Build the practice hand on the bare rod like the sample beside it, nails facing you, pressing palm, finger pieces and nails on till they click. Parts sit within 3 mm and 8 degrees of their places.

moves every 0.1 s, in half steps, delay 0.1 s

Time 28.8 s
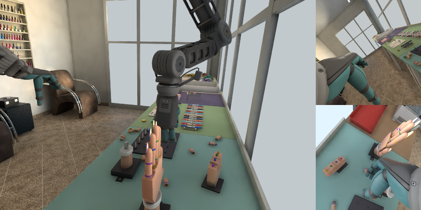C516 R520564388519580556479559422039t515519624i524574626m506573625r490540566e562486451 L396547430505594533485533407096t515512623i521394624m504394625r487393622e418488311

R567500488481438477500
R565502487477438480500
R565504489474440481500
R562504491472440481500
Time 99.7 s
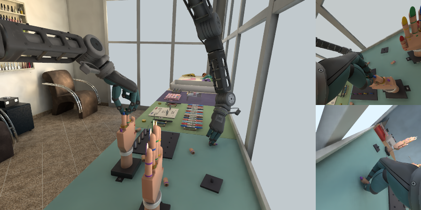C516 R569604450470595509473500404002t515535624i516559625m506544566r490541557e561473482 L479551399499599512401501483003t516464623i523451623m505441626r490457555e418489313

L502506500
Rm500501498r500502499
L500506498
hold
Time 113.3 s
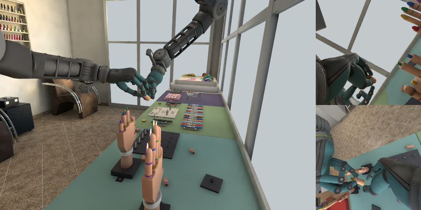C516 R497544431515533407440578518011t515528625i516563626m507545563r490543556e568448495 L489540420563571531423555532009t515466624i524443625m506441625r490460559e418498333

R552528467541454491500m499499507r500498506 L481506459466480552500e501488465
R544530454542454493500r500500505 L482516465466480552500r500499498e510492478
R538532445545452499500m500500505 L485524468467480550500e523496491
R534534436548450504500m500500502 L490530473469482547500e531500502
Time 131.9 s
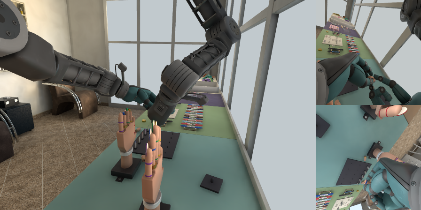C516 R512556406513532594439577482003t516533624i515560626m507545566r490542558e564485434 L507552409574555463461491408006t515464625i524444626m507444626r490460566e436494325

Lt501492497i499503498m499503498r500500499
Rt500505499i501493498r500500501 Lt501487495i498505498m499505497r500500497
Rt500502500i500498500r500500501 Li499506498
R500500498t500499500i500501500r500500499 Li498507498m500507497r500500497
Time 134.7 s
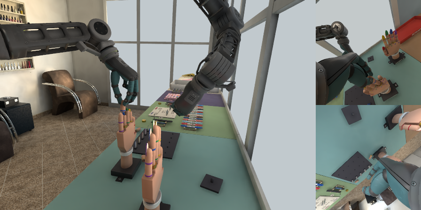C516 R526550419476532592450577460014t515526624i515568625m506543574r490540566e575472458 L478541394494600502403494522003t515462624i523444626m506444625r490458556e398496337

L500500502496490493500
L503500504498490492500
L500504500
L500508500
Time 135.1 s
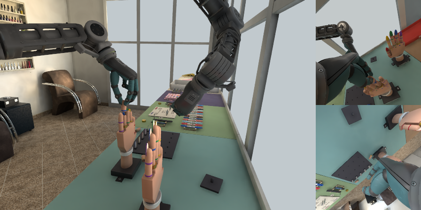C516 R526550419476532592450577460014t515526624i515568625m506543574r490540566e575472458 L478541395499600499401499515003t515462624i523444626m506444625r490458556e398495334

L500510500
L500508500
hold
L500504500
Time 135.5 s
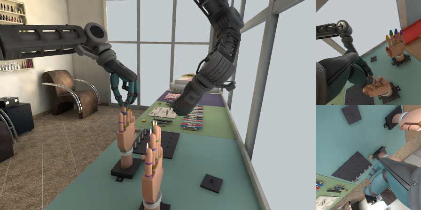C516 R526550419476532592450577460014t515526624i515568625m506543574r490540566e575472458 L478543395499600500401499515003t515462624i523444626m506444625r490458556e398495334

Lt500490497r500499500
hold
L498504500498500498500t500487496i499508497m499508496
L496504501496500493500t502480492i498512495m499511494
L494506501496500489500t502479491
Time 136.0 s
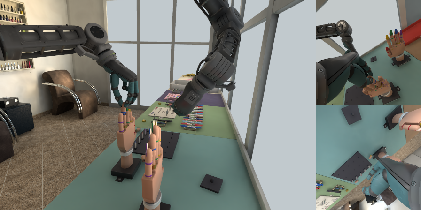C516 R526550419476532592450577460014t515526624i515568625m506543574r490540566e575472458 L478543395500600499401500515003t515462624i523444626m506444625r490457556e398495334

L494508499t502479491m499512494
L494508499500500498500
L494514499
L494520499
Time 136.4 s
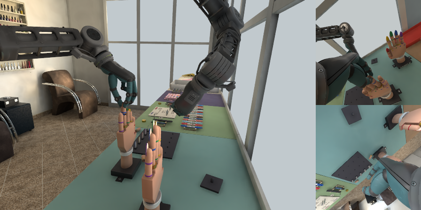C516 R526550419476532592450577460014t515526624i515568625m506543574r490540566e575472458 L478543395505600497401505515001t514461623i524445625m505444625r490457556e396494333

L491522498
L491524498
L491520498
L494518499t503479491m501511494
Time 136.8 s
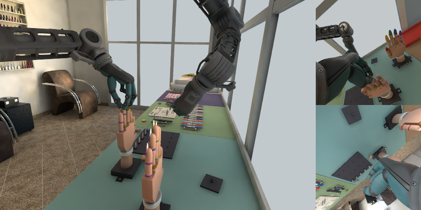C516 R526550419476532592450577460014t515526624i515568625m506543574r490540566e575472458 L477545395506600498401506515001t514460623i524445625m505444625r490457556e396494333

L498512498
L502506498
L502504498
hold
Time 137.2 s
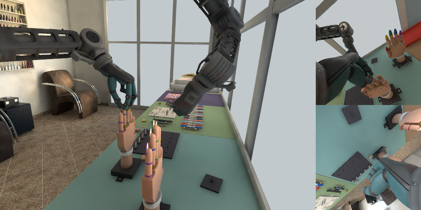C516 R526550419476532592450577460014t515526624i515568625m506543574r490540566e575472458 L477545395505600498401506515001t515460623i524444625m506444625r490457556e396494333

hold
R488512502490504510500t500503499i501497499r500500499 L502504498
R476524503476508521500t500508498i501492498m500500498r500500498
R467534507465514530500t500502500i500498500m500501500r500500499
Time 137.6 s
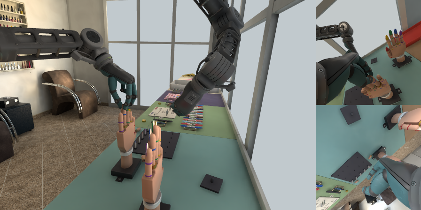C516 R525551419476534591448574458013t516527624i515567625m506543574r490540566e575472459 L478545395505600498401505515001t515460623i524444625m506444625r490457556e396494333

R461540508454518534500t500505499i500495499m500500499r500500499e485498538 Lt502484494i498510497m499509496
R457542511448518533500t501508498i501492498m500500497r500500497e483496546 L500504498t501495498i499503499m500503499
R455542511443518530500t499497501i499502501m500500501r500500501 L500502498t500501500i500499500m500499500
R455544511440518525500 Lt500503500i500497500m501497500
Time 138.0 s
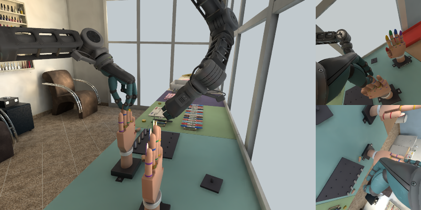C516 R517560421476556579427544447003t516534623i516560624m506543572r490540564e572472466 L478545394505600498401505515001t515460623i525444626m506444625r490457556e396494333

R454544514437520519500i499507502m500500502 L498496498t500505500i500495500m500495500
R454546514435520511500m500500501 L492472493500502500500t500509501i500492500m500492500r500502504
R454548514434518506500t500499500 L484452481500504500500i499494500m500493500r500501505e486490482
R454550514434520499500 L453474453500506500500m500497500r500501505e460466455
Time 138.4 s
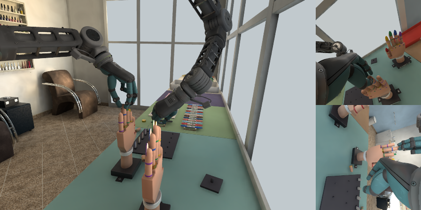C516 R507571422475583550416507447011t515528625i515565626m506543574r490540566e569470475 L477542394505600497401505515012t515466623i525438626m506438625r490457556e395494333

R454550514435522493500 L427508423500508500500r500501506e433440432
R453552508436522487500 L412534410500508500500r500501505e423422426
R457556509441522480500 L412546410500508498500r500501504e431414435
R463558508445524473500 L417550413500508498500
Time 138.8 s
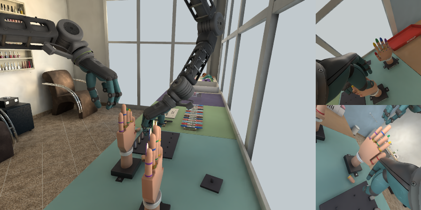C516 R497583423484598508408488462011t515528624i515565626m506543574r490540566e563473481 L463542379505600498402505521021t515471624i524435626m506435625r490459564e383482320

R467558501451524469500 L420550419498508500500
R481552496464518475500e467534487 L433540434
R492544493478512484500e481528477 L451528451500504500500
R501526494490506492500e494516481 L476514472
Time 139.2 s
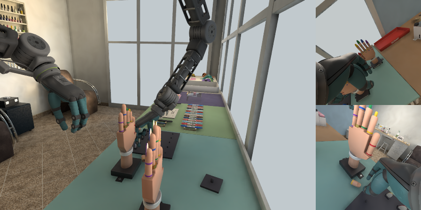C516 R491595423502597474402497481011t515528624i515565626m506543574r490540566e554480480 L446552362505600497403506526021t515471624i524435626m506435625r490460566e373465311

Re498504492
hold
L500500502
R501502496
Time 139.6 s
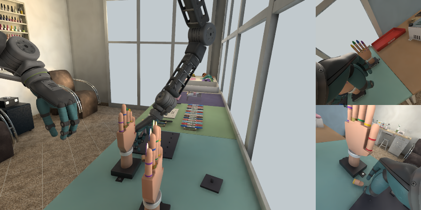C516 R491598422505595470401500484011t515528624i515565626m506543574r490540566e553482477 L443554359505600497404506527021t515471624i524435626m506435625r490460566e371462309

R501510485500496500500
R501518477500492500500
R501524475e476518493
R503526483500496502500t500505500i500494500e464518505
